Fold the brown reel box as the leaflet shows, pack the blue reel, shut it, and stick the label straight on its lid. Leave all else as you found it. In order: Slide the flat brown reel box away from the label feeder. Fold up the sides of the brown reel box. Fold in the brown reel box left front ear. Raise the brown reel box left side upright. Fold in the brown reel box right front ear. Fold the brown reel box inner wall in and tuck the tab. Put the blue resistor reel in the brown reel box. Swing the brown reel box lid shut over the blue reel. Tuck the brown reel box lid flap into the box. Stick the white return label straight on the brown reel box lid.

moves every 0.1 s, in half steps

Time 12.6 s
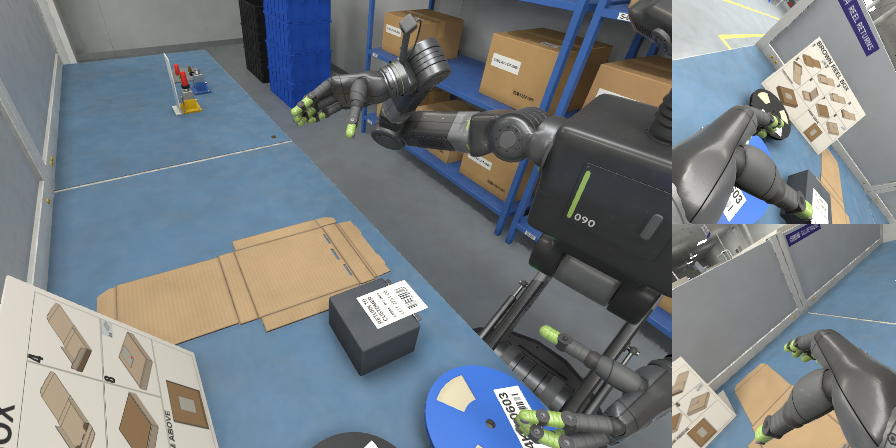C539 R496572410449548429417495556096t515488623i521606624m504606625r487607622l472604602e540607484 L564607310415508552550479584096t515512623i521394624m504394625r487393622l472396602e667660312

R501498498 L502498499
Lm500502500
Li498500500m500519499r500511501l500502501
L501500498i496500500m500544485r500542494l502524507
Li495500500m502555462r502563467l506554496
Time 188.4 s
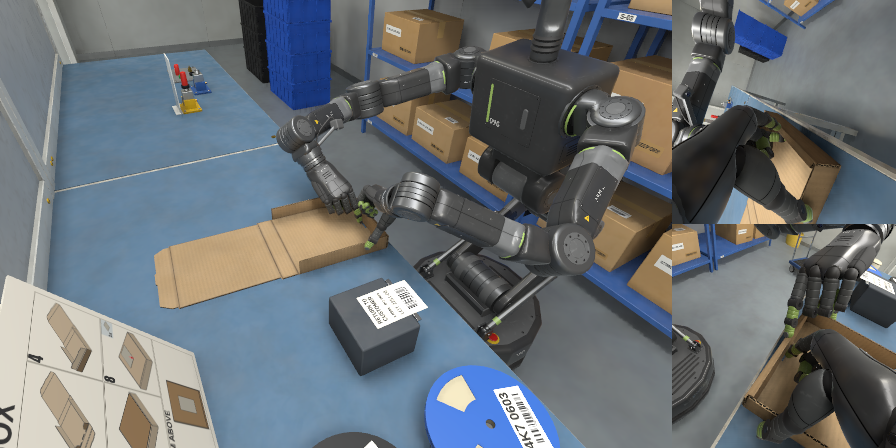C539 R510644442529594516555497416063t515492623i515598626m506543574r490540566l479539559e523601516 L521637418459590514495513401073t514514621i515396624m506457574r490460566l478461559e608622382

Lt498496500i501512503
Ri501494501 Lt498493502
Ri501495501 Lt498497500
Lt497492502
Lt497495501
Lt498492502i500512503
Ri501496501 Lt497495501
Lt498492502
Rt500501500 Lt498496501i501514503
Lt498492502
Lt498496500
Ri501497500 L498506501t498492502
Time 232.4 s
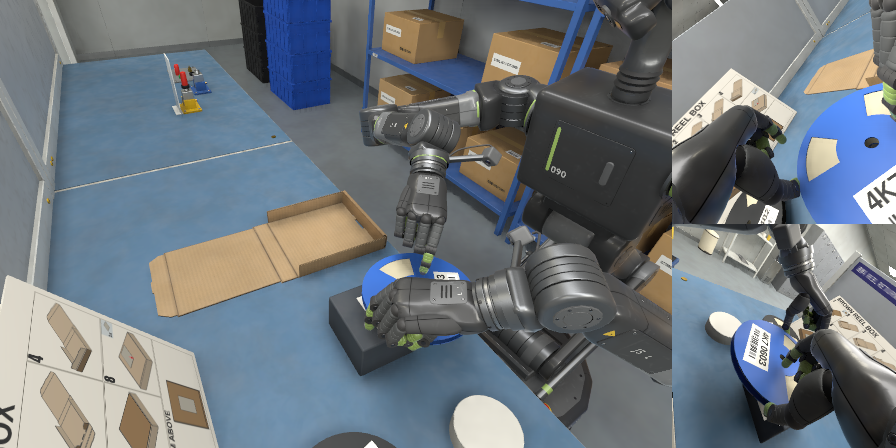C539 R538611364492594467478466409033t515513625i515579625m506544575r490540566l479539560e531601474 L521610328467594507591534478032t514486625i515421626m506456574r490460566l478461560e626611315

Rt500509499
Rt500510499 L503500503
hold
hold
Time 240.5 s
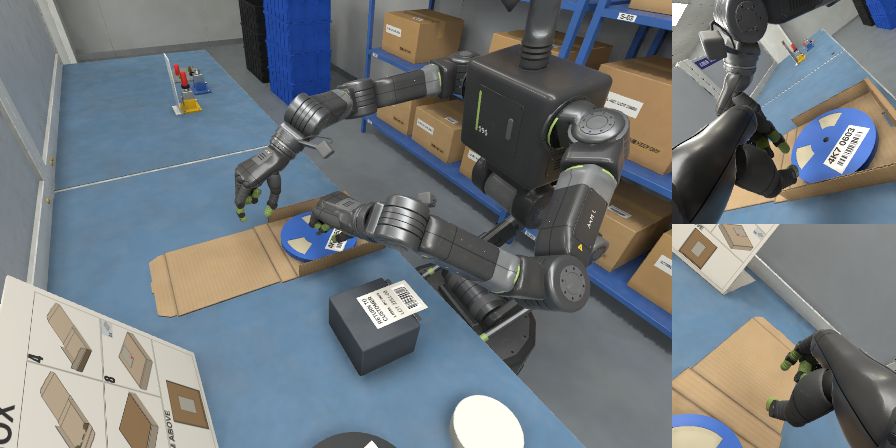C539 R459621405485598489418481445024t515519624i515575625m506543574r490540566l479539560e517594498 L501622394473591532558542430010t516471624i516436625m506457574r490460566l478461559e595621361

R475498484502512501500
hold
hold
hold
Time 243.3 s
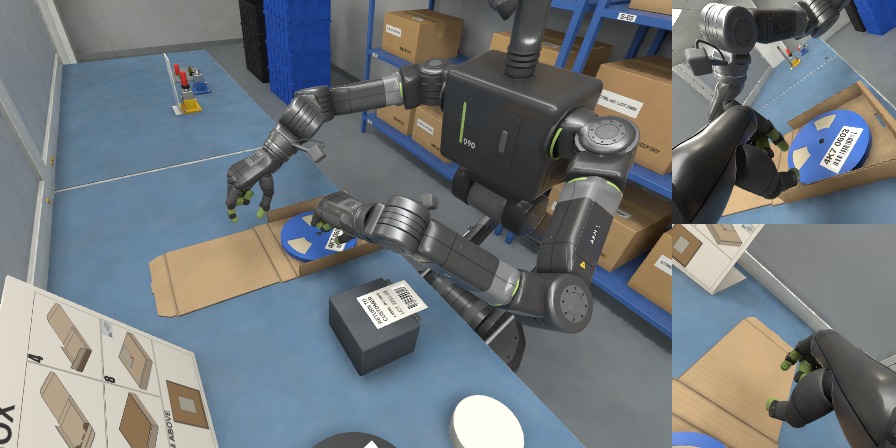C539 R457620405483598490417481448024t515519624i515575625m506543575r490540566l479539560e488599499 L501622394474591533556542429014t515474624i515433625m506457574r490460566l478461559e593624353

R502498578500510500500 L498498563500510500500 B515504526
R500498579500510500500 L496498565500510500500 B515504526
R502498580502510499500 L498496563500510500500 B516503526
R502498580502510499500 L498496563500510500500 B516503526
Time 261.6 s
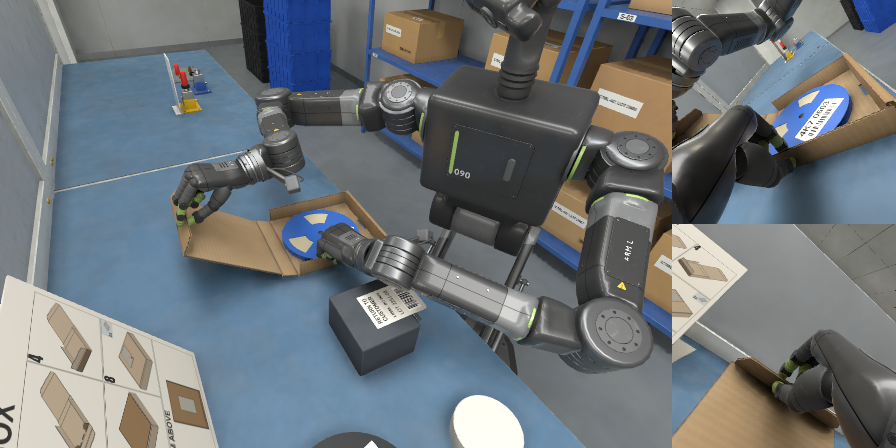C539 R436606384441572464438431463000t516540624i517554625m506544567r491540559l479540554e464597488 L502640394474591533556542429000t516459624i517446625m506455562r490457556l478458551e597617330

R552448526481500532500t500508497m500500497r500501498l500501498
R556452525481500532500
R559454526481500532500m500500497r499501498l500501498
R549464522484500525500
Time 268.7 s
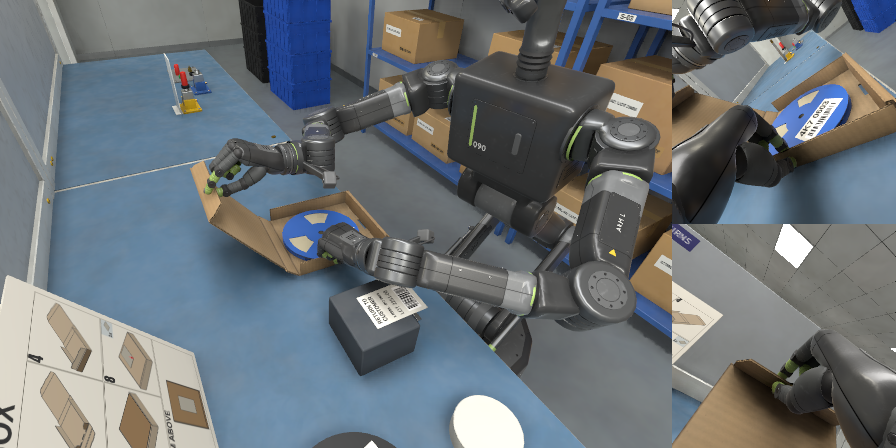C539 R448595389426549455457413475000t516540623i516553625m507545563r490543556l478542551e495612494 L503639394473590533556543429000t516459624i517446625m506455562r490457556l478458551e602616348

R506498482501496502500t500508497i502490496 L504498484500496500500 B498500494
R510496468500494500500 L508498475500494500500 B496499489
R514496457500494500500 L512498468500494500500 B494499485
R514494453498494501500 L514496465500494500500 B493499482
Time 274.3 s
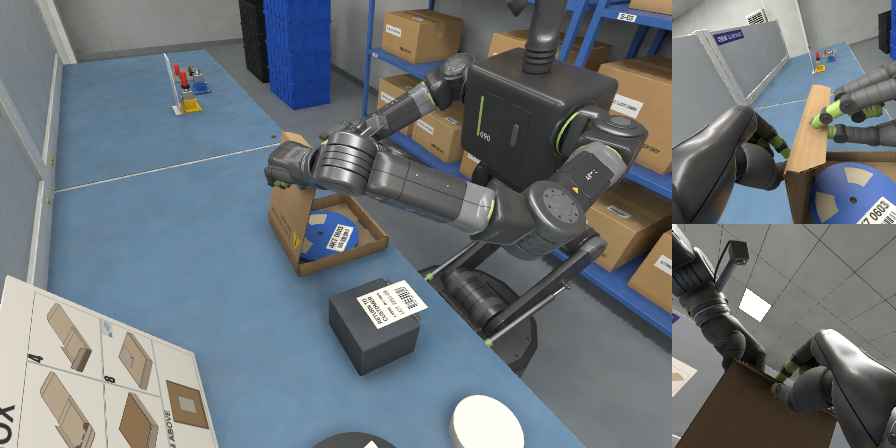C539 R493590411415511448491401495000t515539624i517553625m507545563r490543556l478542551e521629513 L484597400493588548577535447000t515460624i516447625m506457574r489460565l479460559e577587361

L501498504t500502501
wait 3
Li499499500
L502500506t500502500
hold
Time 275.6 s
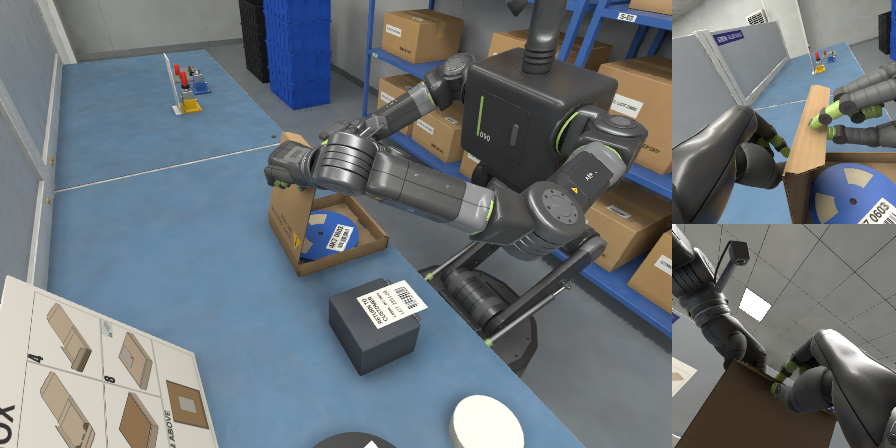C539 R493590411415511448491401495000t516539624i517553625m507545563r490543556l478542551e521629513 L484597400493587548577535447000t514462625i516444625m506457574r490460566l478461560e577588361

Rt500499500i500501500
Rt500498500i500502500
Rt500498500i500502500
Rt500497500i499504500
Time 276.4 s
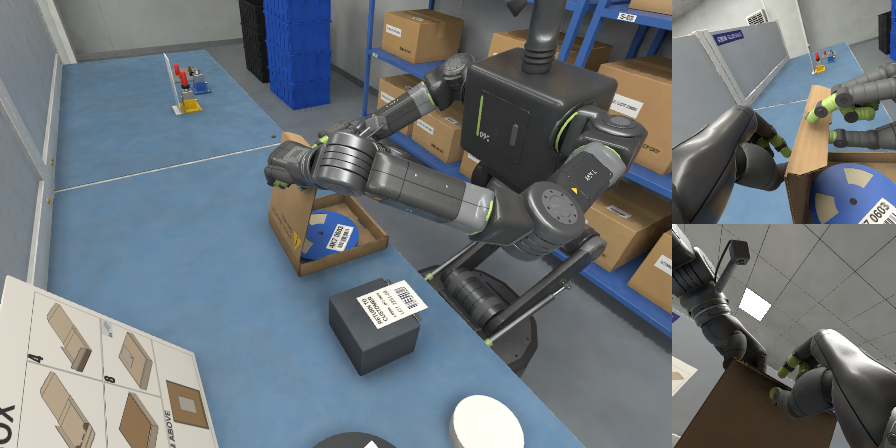C539 R493590411415511448490401494005t515533624i515562625m507544569r490541562l478540556e521629513 L484597400493587548577535447000t515463624i516444625m506457574r490460566l478461560e578588361

Rt500494500i500505500m500500502r500501503l500500503 Lt501500501
Rt500492500i500507500m500500502r500500502l500500502
Rm500500502
R502498501m500500502
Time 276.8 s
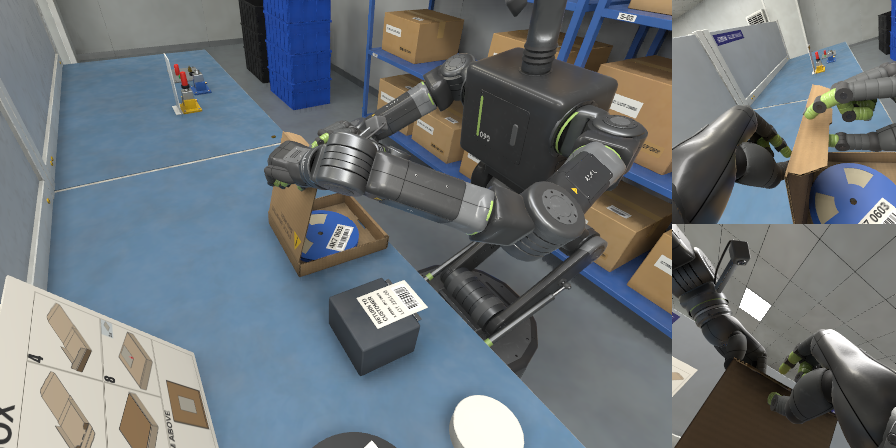C539 R493590411415511448490401494016t515525624i516569625m507543571r490541564l478540558e521629513 L484597400493587548577535447000t515463625i516444625m506457574r490460566l478461560e578588361

Rm500500502r500499502l500500501
R504498501m500500502
R526502514504494493500m500500502 Lt500500499
R560508532512488484500t500501500l501499501e501504529
R568510538519484476500t500502500i500498500e497498536
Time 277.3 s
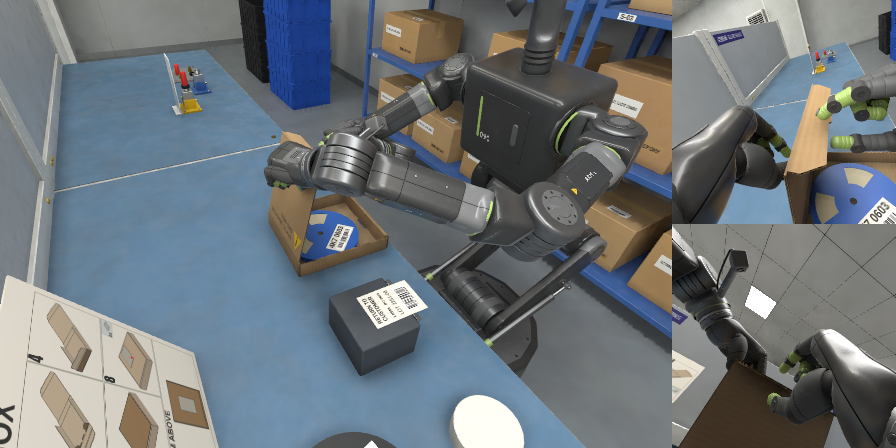C539 R496590412417515446487401492017t515525624i516569625m507543574r490540566l478540559e521630516 L484597400493587548577535447000t516462625i516444625m506457574r490460566l478461560e578588361

R554512531522482474500t500500501i499500500e492488531
R535512522521482472500t499500500e487478530
R529514517524480473500t500505499i500495499m500500499r500500499l500500499
R531518517524480473500t500504500i500496500m499500500r499500500
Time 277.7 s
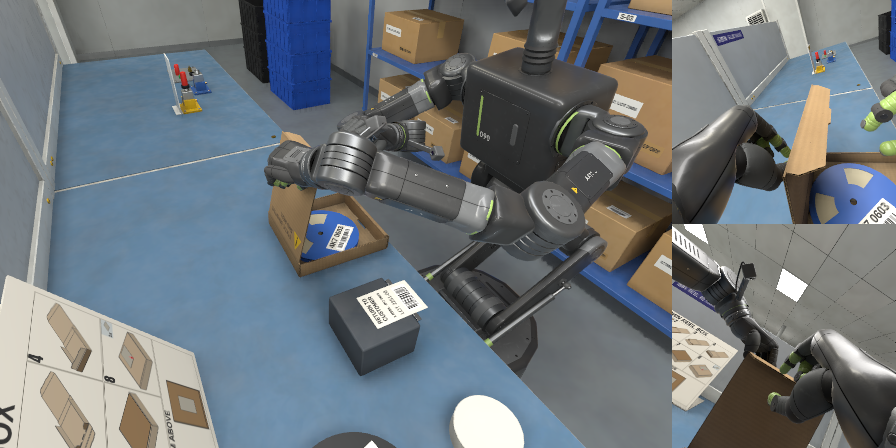C539 R508595418431541440470409473014t515526624i515568625m507543574r490540566l479539560e519626522 L484597400493587548577535447000t515462624i516444625m506457574r490460566l478461560e578588361

R534524518524478475500t500504500i500496500r499500500
R538534519525478477500t500503500i500497500r500500501
R541542520525476479500t500504500i500495500l500500501
R547550521527476478500t500504500 Lt501501501
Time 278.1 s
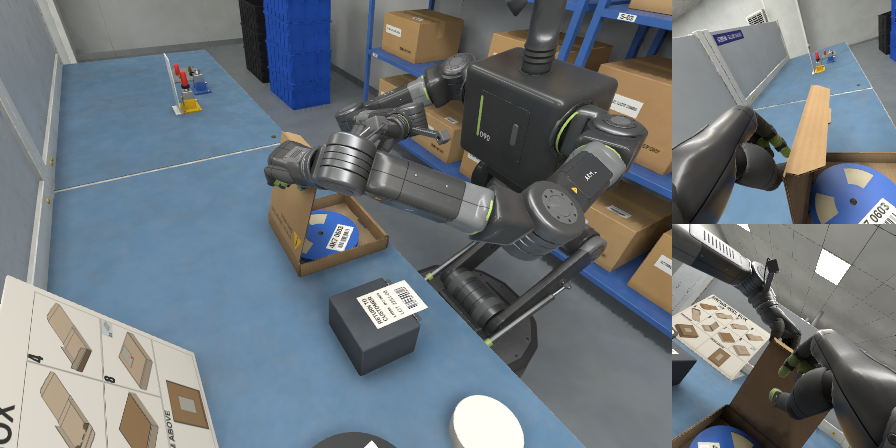C539 R516603422449561440462421452007t515531624i515563625m506543574r490540566l479539559e517622529 L484597400493587548577535447000t515462624i516444625m506457574r490460566l478461560e578588361

R549554520527474478500t500504500i501496500e494474539
R548560518526474481500t500504500i501495500e496478538
R548570518526474481500t500502499i500497499r500500499l500500499e501486537
R548582516526476483500t500499500i499500500e506498530
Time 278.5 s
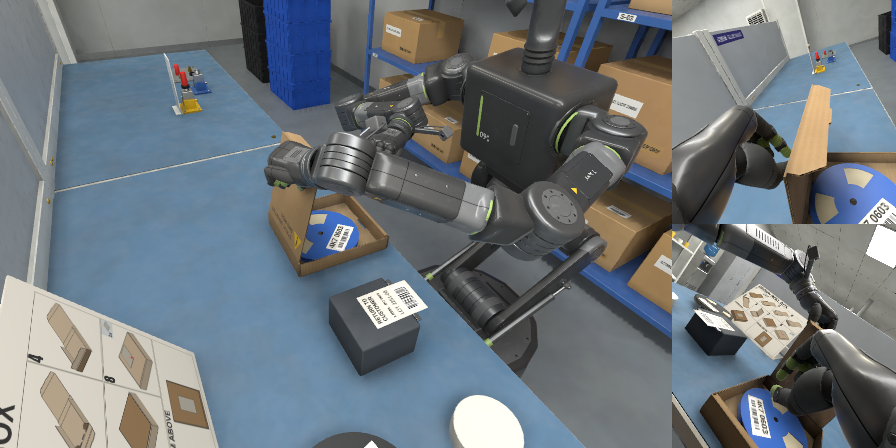C539 R525614425467576444462435434000t515536624i516558625m506543574r490540567l478539560e517618537 L484597401493587548577535447000t515463625i516444625m506457574r490460566l478461560e577588361

R547594513527476487500t500501500i500499500e509504525 Lt500501500
R533572508520484491500t500505499i501495499m500500499r500500499e508506514
R516530504t501510497i502490497m501500497r500500497l501501498e503502505
Rt500499500i500501500m500500501r500500501l501500501e501500502
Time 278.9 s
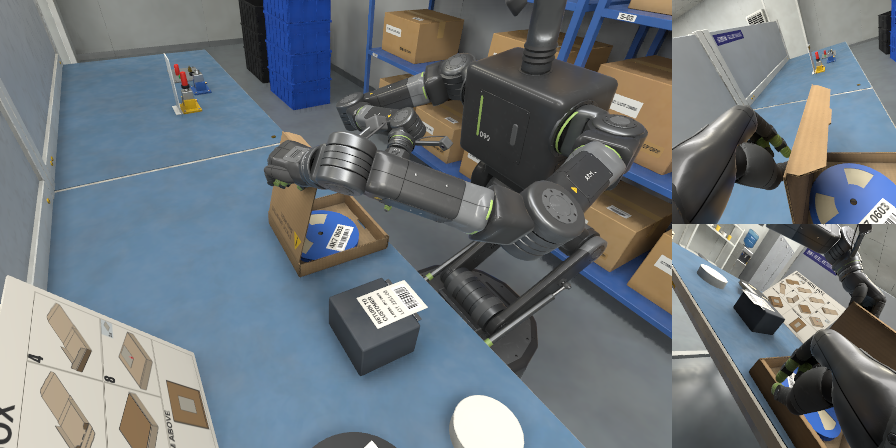C539 R533630428481587454466450420000t516540623i517553624m506543573r490540565l478539559e518619540 L484597401493587548577535447000t515463625i516444625m506457574r490460566l478461560e578588361

R502498501t500501500i500501500m500500501r500500501l501500501
Rt500504499i500496499m500500499r500501499l500500499
R502504499500498500500t501508497i501492497m500500497r500500497l500500497
R500518500t499496501i499504501m500500499r500500499l500500499
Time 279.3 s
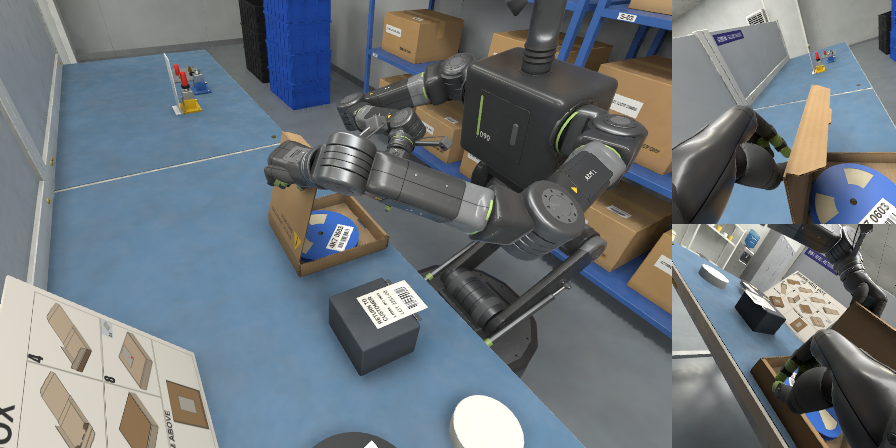C539 R533631428481587454467450420000t516541623i517552624m506543572r490540563l479539557e518620540 L484597401493587548577535447000t515463624i516444625m506457574r490460566l478461560e578588361

R498532501t500498501i500503501m500500502r500500502l500500502
R496538499t500503499i500498499m500500501r500500501l500500501
R491534496t501509497i501492497m500500497r500500497l500501498
R481524491i501492497r500500497l501501497
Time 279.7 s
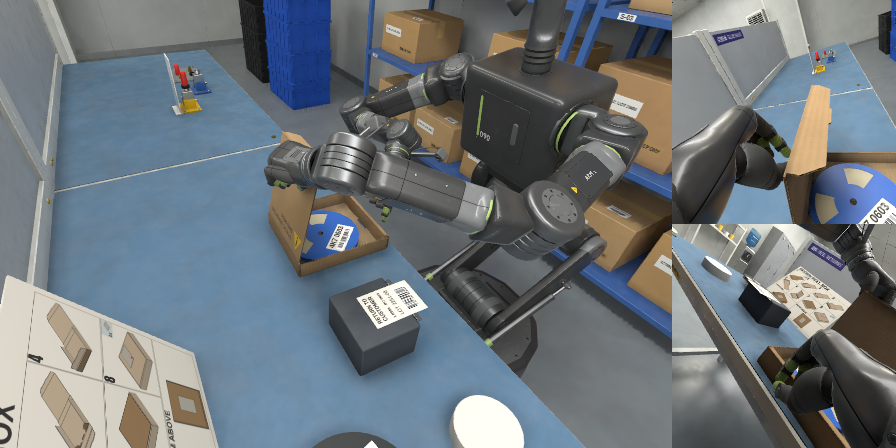C539 R532639427482587454467450420000t515541623i517552624m506544571r490540563l478540557e521623542 L484597401493587548577535447000t515463624i516444625m506457574r490460566l478461560e578588361

R477514490m500500497r500500497 L509500504499500502500
R483504492m500500497r500500497l501501498 L533506514495498505500
Rm500500497l500500498 L559514526491496506500
Rm500500497r500500497l500500498 L568522532490498509500
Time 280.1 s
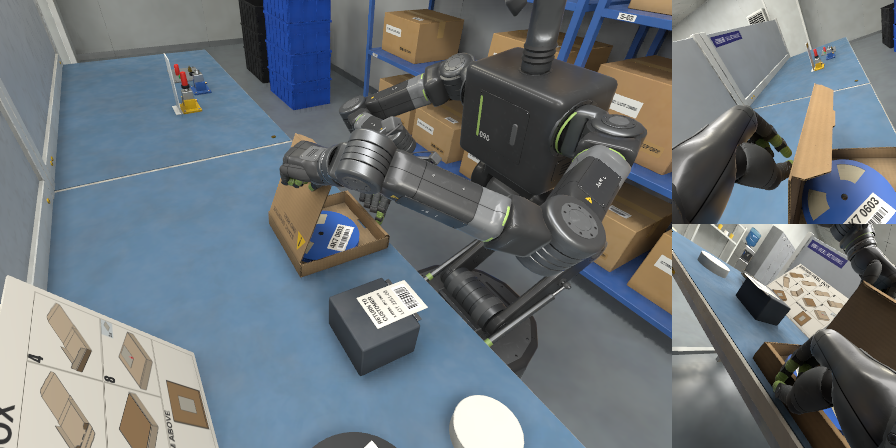C539 R528640426482587454467450420000t515541623i517552624m506544568r490540560l479540554e521623542 L489599403490589545577536447000t515463624i516444625m506457574r490460566l478461560e583590355

Rm500500497r500501497l500500498 L566528532492498508500t501501500e557518458
Rm500500497l500501498 L562534531492498508500
Rm500500497l500501498 L553532527491498506500
Rm500501498r499501499 L533520516495500503500
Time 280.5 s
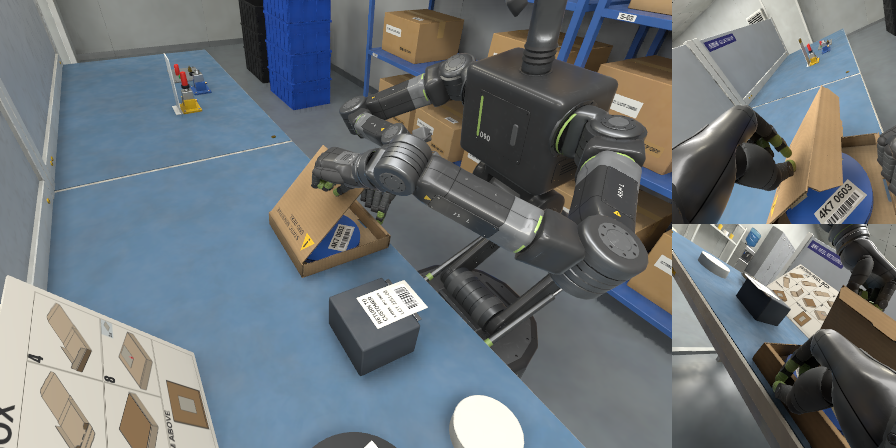C539 R529640426482587454467450420000t515541623i517552624m506544564r490541557l478541552e521624542 L502606409483591538575537445000t514462624i516444625m506457574r490460566l478461560e595594348

Rm500501498l500501499
Rr500501499 Lt502502501
Rr500501499 L501498502
Rr500502499
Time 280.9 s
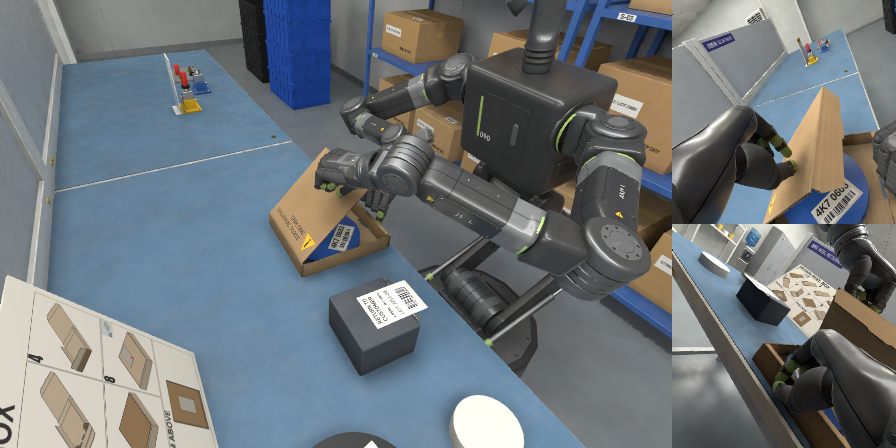C539 R529640426482587454467450420000t515541623i517552624m506545563r490542556l478542551e521624542 L503607409484591538575537445000t515463624i516444625m506457574r490460566l478461560e596594347

hold
R501500502
L500498500
R499500502
Lt500501500
hold
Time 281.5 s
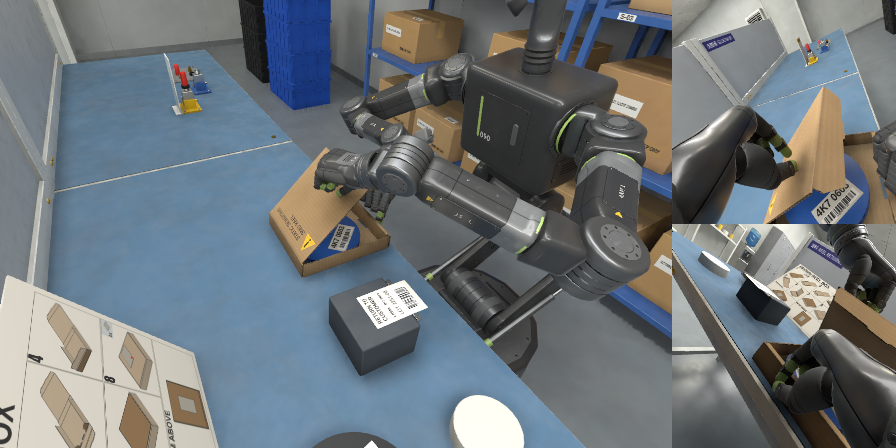C539 R528640426482587454467450420000t515541623i517552623m506545563r490543556l478542551e521624543 L502606409484591538575537445000t516463624i516444625m506457574r490460566l478461560e595594347

hold
R509464525506500498500i501495498 Lt499501500
R513432548513502495500t500502499i500499499m500499503r500499502l501499502e476436519
R500414564518506491500t500493501i499508501m500499504r500499504l501497504e471410524
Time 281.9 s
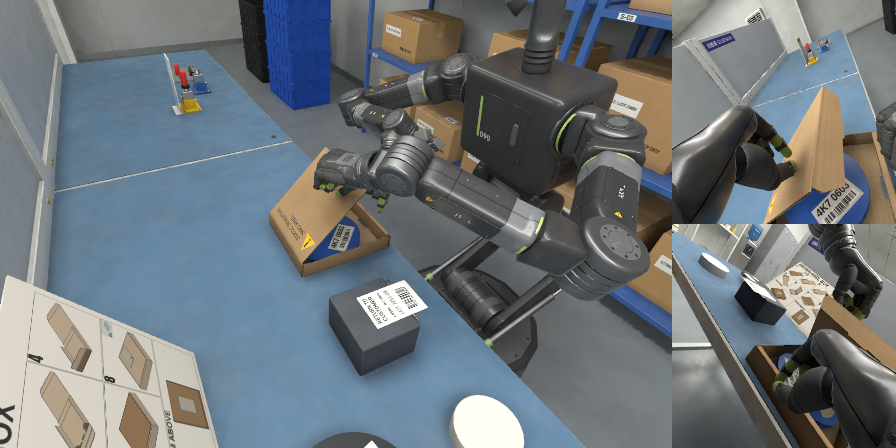C539 R529634431483589457466454418000t515541623i517552624m506545563r490543556l478542551e519618545 L502607409484591538575536445000t515463624i516444625m506457574r490460566l478461560e595594347

R480418567524512490500t500492502i499508502m500500507r500497509l501498507e474402527 L505500503
R470420566526516487500t500487502i499512502m500499505 L517512508497498503500
R467420563524520488500t500494501i499505501m500500503l500500504 L530524513495496505500
R469434546518528491500t500492500i499508500m500500502r500500502 L537534515493496506500t501500500
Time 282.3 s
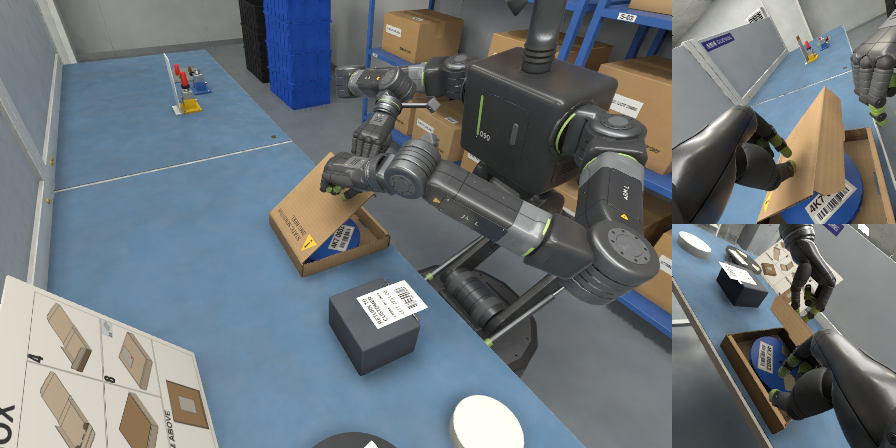C539 R523616446487596475452472417009t515530625i516563625m507544570r490540565l479540559e515599550 L506610411481591536575537446000t514463624i516444625m506457574r490460566l478461560e598595346

R470448529513534493500t500499500i500501500m500500502 L535536516493498506500t501500501
R471460514507538496500t500494500i500506500m500500502 L533542516493498506500
R473466509505536497500t500492500i500508500m500500502 L528542513493498506500
R485478504504524499500m500500502 L524542514493498506500
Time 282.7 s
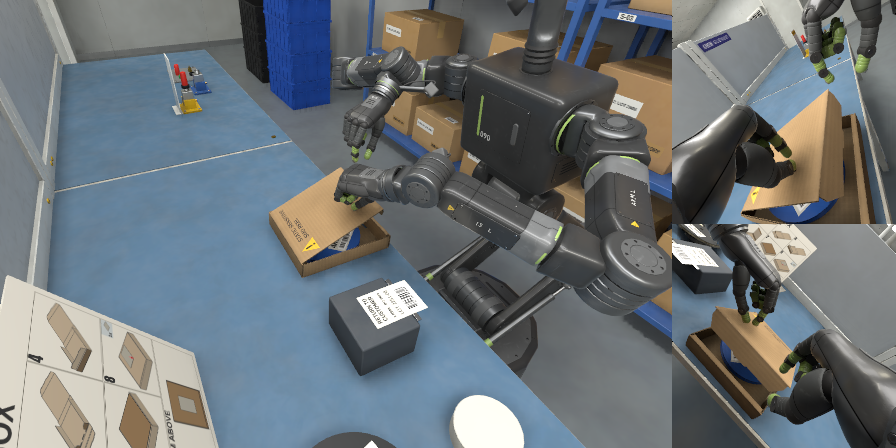C539 R517609449485598484432478431020t515522625i515571625m507544573r490540566l479540559e512592545 L512619413477592531575537445000t515462625i516444625m506457574r490460566l478461560e604598344

L522542513493500506500t501502500e517508493
Rt500498500m500500501 L515528509495500503500
hold
hold
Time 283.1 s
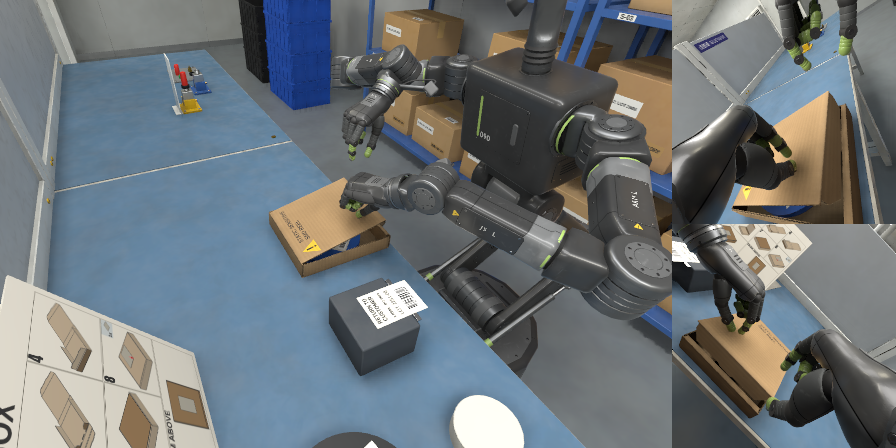C539 R517608449484598485430478432024t515519625i515574625m507544574r490540566l479540559e511591543 L514624415475593528574537444000t515463624i516444625m506457574r490460566l478461560e606599343

hold
R501518479
R501538458
R500550446e492526453
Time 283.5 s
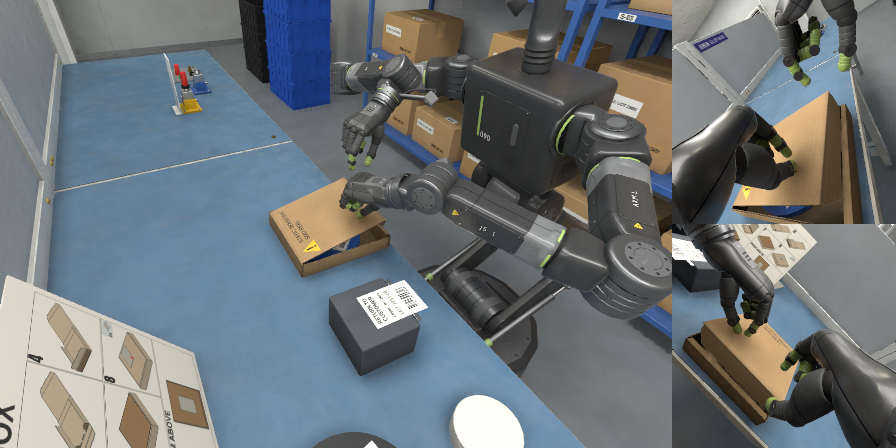C539 R517614444485598485430478432024t515519625i515574625m507544574r490540566l479540559e510594539 L514624415475593528574537444000t516463624i516444625m506457574r490460566l478461560e606599343

R501550448e495524456 Lt500501500
R505552455 L502498501
R511552462 Lt499501500
R507534480
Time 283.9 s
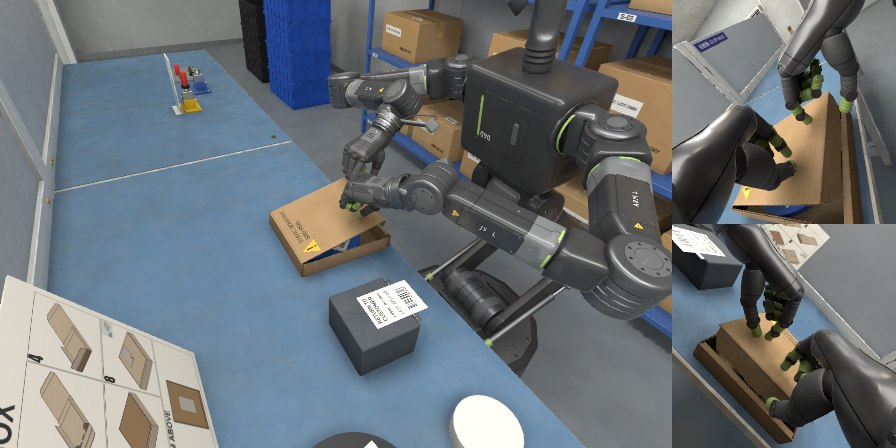C539 R518624435485598485430478431024t515519625i515574625m507544574r490540566l479540559e510599531 L514624415475593528574537444000t515463624i516444625m506457574r490460566l478461560e606599343

R504512493 L495494497
L467480478
L433468458
L408478458498502501500t500499500
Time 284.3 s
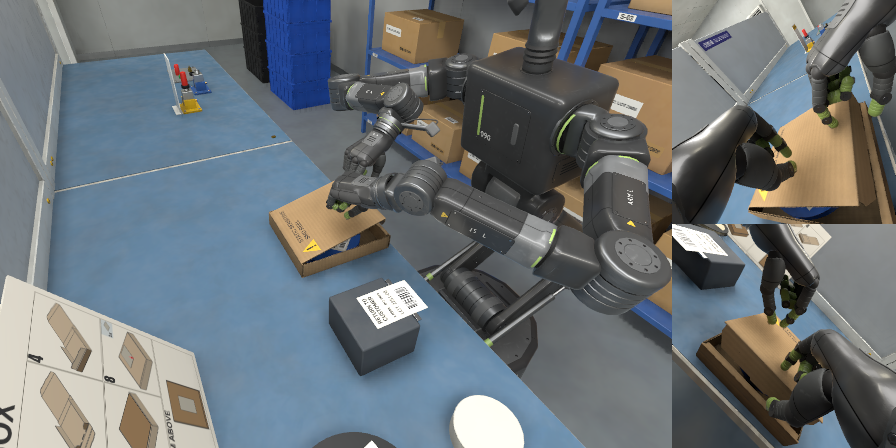C539 R518625435484598485430478432025t515519625i515574625m507544574r490540566l479540559e510601530 L505620409475593528574537444000t515464624i516444625m506457574r490460566l478461560e603598344

L397496469498504499500t500499500
L392516483499504498500
L390524490501502498500
Ri499500500 L395530493499502496500
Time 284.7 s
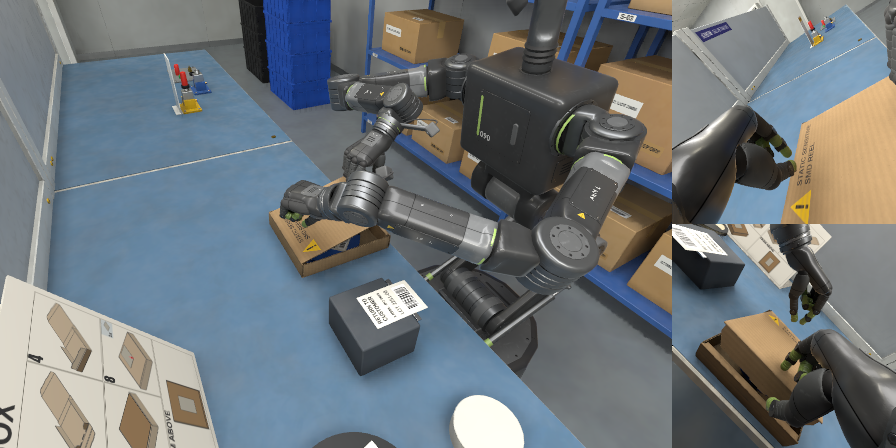C539 R517625435484598485430478432025t515519625i515574625m507544574r490540566l479540559e510601530 L482624405478593529573536442000t515463624i516444625m506457574r490460566l478461560e586600355

R502498501 L401534493499502496500
L425556497e433508576
L459580502e462524551
L493564506498500501500
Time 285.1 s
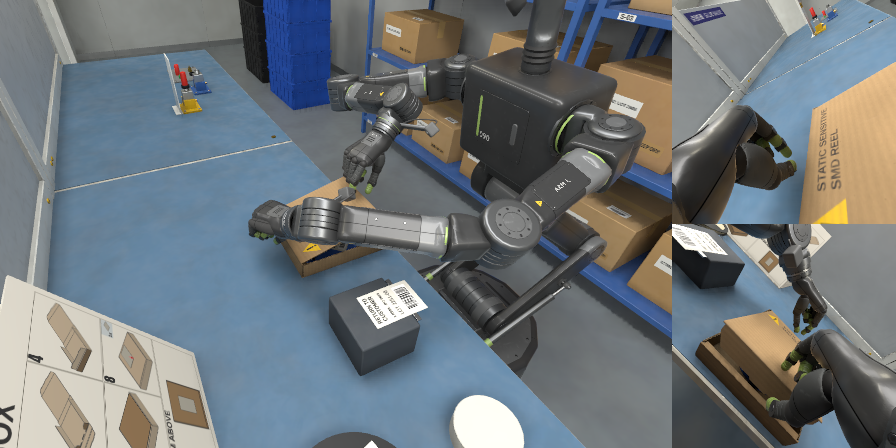C539 R517625435484598485430478432025t515519625i514575625m507544574r490540566l479540559e510601529 L469637405480594529573534441000t515463624i516444625m506457574r490460566l478461560e572602370

L517526510
L521500509
Ri501500500
hold
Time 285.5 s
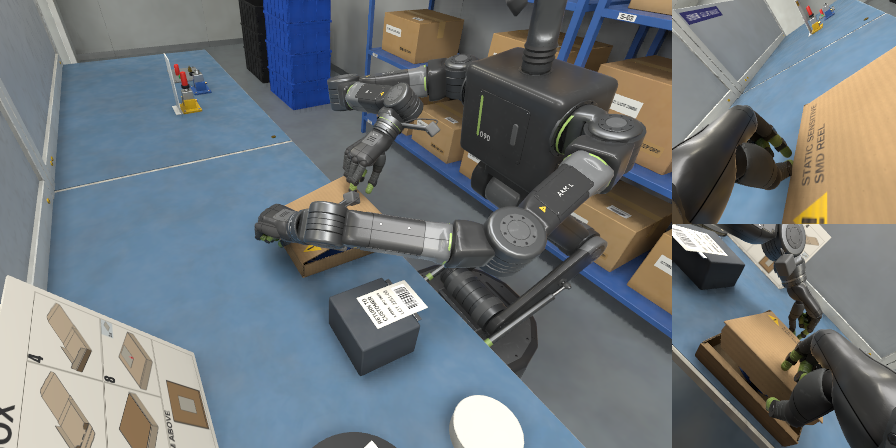C539 R518625435484598484430478432025t515519625i515575625m507544574r490540566l479540559e510601530 L472638406480594529573534441000t514462624i516444625m506457574r490460566l478461560e574605368

hold
R490502494
R481504491 Lt502502500
R476506488
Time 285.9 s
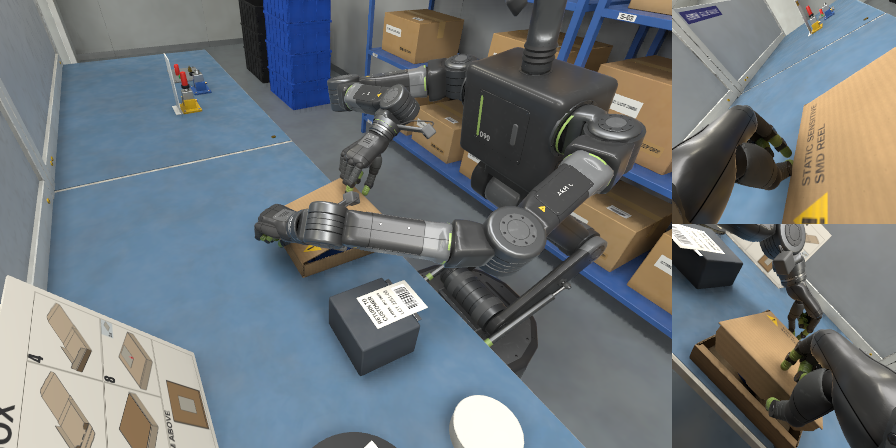C539 R515626433484598485430478432025t515519625i515575625m507544574r490540566l479540559e510601529 L472638406480594529573534441000t514462624i516444625m506457574r490460566l478461560e574605368

R478508487 Lt502502501
R488514493495500503500
R500520500492500508500 Lt502502501
R507526504490500511500 Lt503502501
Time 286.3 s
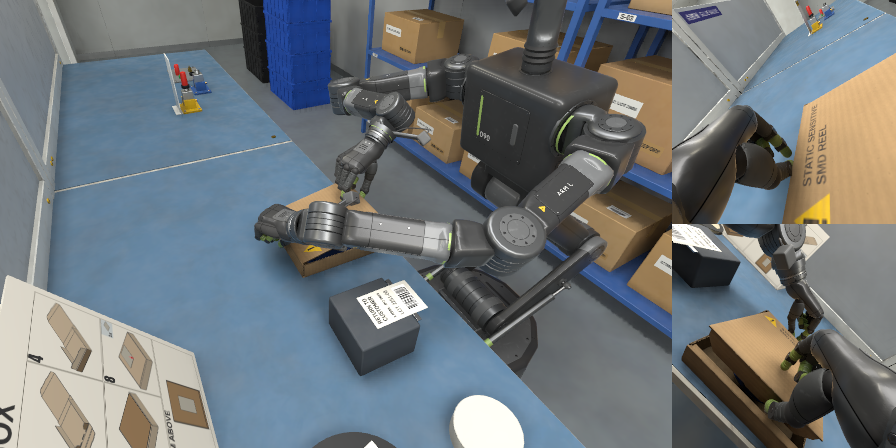C539 R513629432481596481431474432027t515517625i515575625m507544574r490540566l479540559e510604531 L472638406480594529573534441000t514462624i516443625m506457574r490460566l478461560e574605368

R507524504492500508500t500504500
R505516503493500506500t500504499
Lt503502500
Rt500504499
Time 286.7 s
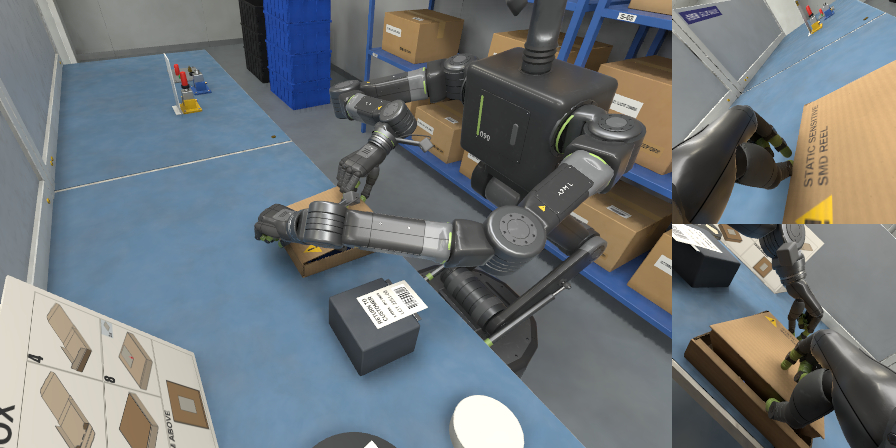C539 R513631433478595478432469433026t515518624i515576625m507544574r490540566l479540559e512607533 L472638406480594529573534441000t514462625i516444625m506457574r490460566l478461560e574605369

Rt500503500i500498500
Rt500502500 Lt503503501
Rm500500499r500500499l500500499 L497482497
L487452491
R499502498507498494500 L496430478501496502500t501503500i500499500
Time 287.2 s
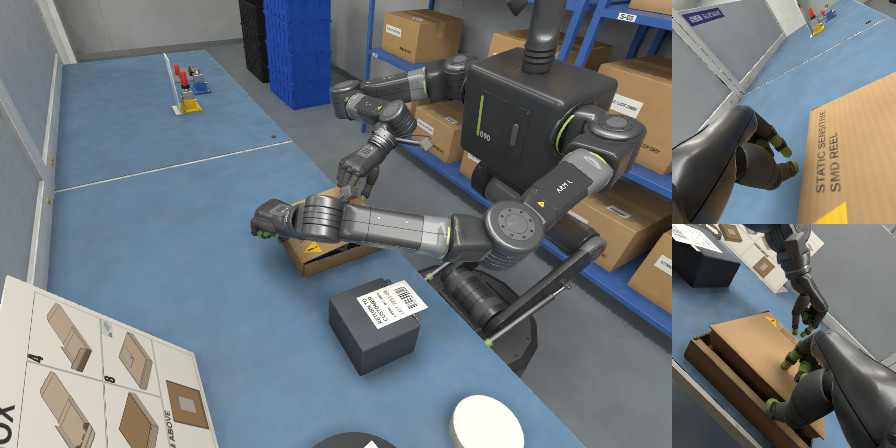C539 R513631433478595478432469433026t515518624i515575626m507544573r490540565l478540558e512607533 L470632405480594529573534441000t517465625i516443625m506457574r490460566l478461560e572603369

R498500499515496486500e491474488 L524430467499490504500t499500500
R495496497522494480500t500501500i500499500 L553446449498486507500t498502499i500497500
R495494497525494479500t499500500i500500499 L571462440498484509500e584492418
R495492497527494476500t499500500i500502500m500500501r500500501l500500501 L576472436499484511500t499503500i499495500e592494424
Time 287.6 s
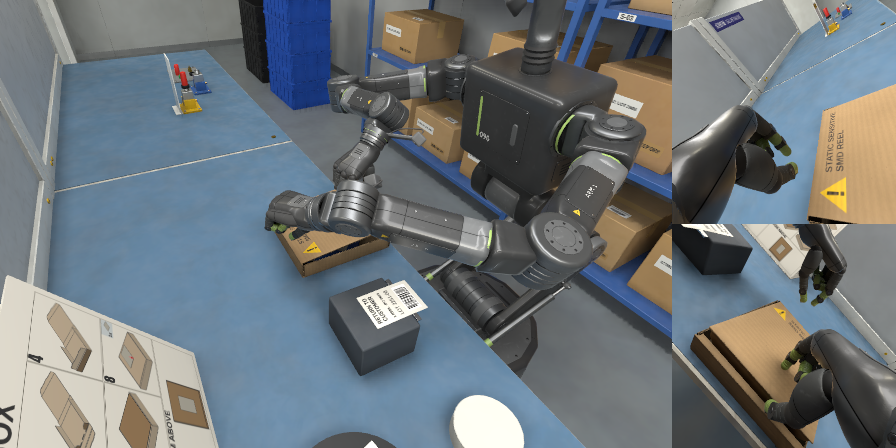C539 R513631433492599492432489427029t516516624i515576625m507544573r490540565l478540558e510602530 L480622394473593525577537448003t515466624i516441625m506456574r490460566l478461560e583599357

R495494497525494477500t499500500 L574478437499484511500e592496434
R495498497523496477500t500498500i500504500 L574482437500484508500t499504500i499495500e590498443
R493502496520496482500t500497500i500504500 L573480439500484508500t500503500
R490508494513496488500t500498500i500504500 L558482452500488506500i500498500
